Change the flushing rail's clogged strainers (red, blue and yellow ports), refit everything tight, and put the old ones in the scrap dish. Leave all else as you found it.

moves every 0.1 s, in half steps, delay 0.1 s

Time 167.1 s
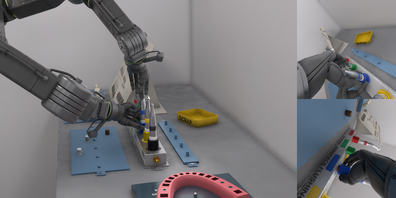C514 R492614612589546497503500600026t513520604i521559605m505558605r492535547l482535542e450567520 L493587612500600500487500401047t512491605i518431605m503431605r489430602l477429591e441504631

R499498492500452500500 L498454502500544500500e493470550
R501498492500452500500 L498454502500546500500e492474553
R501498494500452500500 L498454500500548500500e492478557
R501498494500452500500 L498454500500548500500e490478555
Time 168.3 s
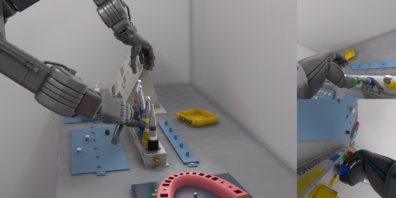C514 R492613611576546546448500585026t512520604i521558605m505558605r491536547l482535542e449560508 L493568611500600501427501432047t512491605i518431605m503431605r489430602l477429591e435489650

hold
hold
hold
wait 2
L498500502
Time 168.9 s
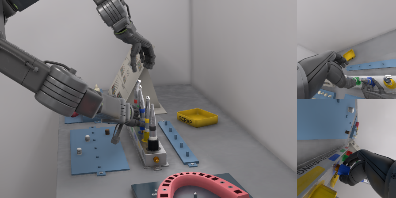C514 R492612611576546546448500585026t512520604i521558605m505558605r491536547l482535542e449559508 L493567611500600501426500433047t512491605i518431605m503431605r489430602l477429591e435488650

hold
L497500504
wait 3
R498482500
R496468499 L498498500500504500500t500497500i500503500m501503500r500503500l500504500
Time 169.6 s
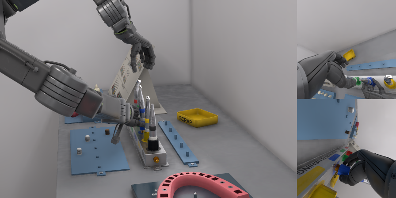C514 R492612611576546546448500585026t512520604i521558605m505558605r491536547l482535542e449559508 L493567612500600501426500433047t512491605i518431605m503431605r489430602l477429591e435489651

R483462491 L498498500500514500500t500495500i500505500m501505500r500505500l500506500
R465466481 L496498501500528500500i500505500m500505500l500506500
R443474465 L496498501498552500500t500495500i500505500m500505500r500505500l500506500e496512556
R428478450 L496498501498574500500t500496500i500505500m500505500r500505500e496534591
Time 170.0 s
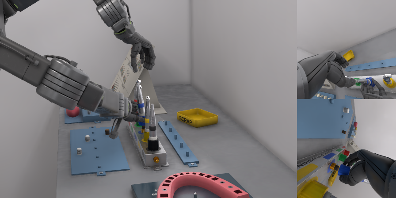C514 R490608610576546546448500585026t511520604i520558605m505558605r491536547l482535542e450555506 L493567612500600501421500438039t512487605i518435605m504435605r489434602l476434591e435488652

R427484430500502500500 L498500502498590500500t500495500i500504500m500504500r500505500
R437484411500506502500 L497500504500594500500t501494499i500504500
R453486392498510502500t503521494i498489497 L497498504500580500500t500498500i500501500
R465486378497512504500 L498502502500562498500
